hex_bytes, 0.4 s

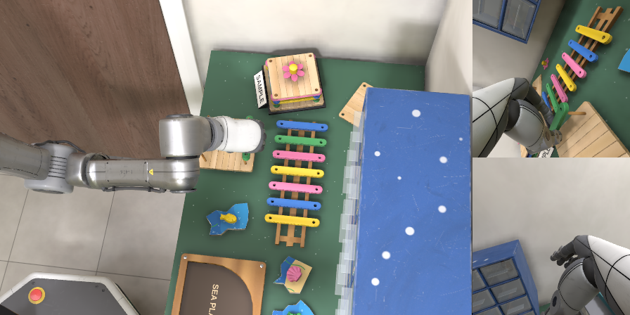R -61 951 99, 58 63 53, 76 -17 -63, 104, tips 9 -10 133, 25 112 135, 7 113 135, -11 113 131. L -68 1285 643, 4 86 51, -100 -1 8, 3, tips 16 -36 134, 17 -64 135, 7 -47 73, -11 -44 65. Base. Camera 1348, -7 90 42, 100 7 0

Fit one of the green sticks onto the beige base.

8007FD7FC8008008000008008008008008008008008008008008008007F580C7E581378E828FF08008008008008008008027FD7C98007F07D6800800800
